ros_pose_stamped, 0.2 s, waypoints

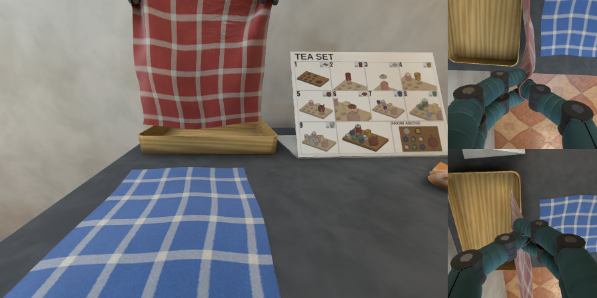R 553 -84 1132, 0 1 -100, -100 -1 0, 0, tips 0 -3 144, 12 -1 147, -12 5 147. L 554 160 1132, 0 -1 -100, -100 -1 0, 0, tips 0 5 146, 12 -5 148, -12 -3 147. Base. Head 0 23. Camera 192 0 975, 92 0 -39, 0 -100 0
right_pose: {position: {x: 0.5526, y: -0.0838, z: 1.1317}, orientation: {x: -0.710, y: 0.704, z: 0.002, w: 0.004}}
right_gripper: {position: 0.0000}
right_thumb: {thumb_x: 0.0000, thumb_y: -0.0029, thumb_z: 0.1444}
right_index: {index_x: 0.0115, index_y: -0.0009, index_z: 0.1467}
right_middle: {middle_x: -0.0115, middle_y: 0.0050, middle_z: 0.1473}
left_pose: {position: {x: 0.5542, y: 0.1596, z: 1.1321}, orientation: {x: 0.710, y: -0.704, z: 0.001, w: 0.003}}
left_gripper: {position: 0.0000}
left_thumb: {thumb_x: 0.0000, thumb_y: 0.0046, thumb_z: 0.1460}
left_index: {index_x: 0.0115, index_y: -0.0045, index_z: 0.1477}
left_middle: {middle_x: -0.0115, middle_y: -0.0033, middle_z: 0.1469}
base: {forward: 0.0000, left: 0.0000, turn_left: 0.000}
head: {pan: 0.000, tilt: 0.399}

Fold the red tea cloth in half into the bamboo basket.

right_pose: {position: {x: 0.5676, y: -0.0848, z: 1.1277}, orientation: {x: -0.710, y: 0.704, z: 0.001, w: 0.004}}
right_thumb: {thumb_x: 0.0000, thumb_y: 0.0061, thumb_z: 0.1400}
right_index: {index_x: 0.0115, index_y: -0.0091, index_z: 0.1420}
right_middle: {middle_x: -0.0115, middle_y: -0.0054, middle_z: 0.1426}
left_pose: {position: {x: 0.5692, y: 0.1596, z: 1.1291}, orientation: {x: 0.711, y: -0.704, z: 0.001, w: 0.001}}
left_thumb: {thumb_x: 0.0000, thumb_y: -0.0078, thumb_z: 0.1400}
left_index: {index_x: 0.0115, index_y: 0.0068, index_z: 0.1422}
left_middle: {middle_x: -0.0115, middle_y: 0.0069, middle_z: 0.1422}
base: {forward: 0.0000, left: 0.0002, turn_left: 0.000}
head: {pan: 0.000, tilt: 0.400}
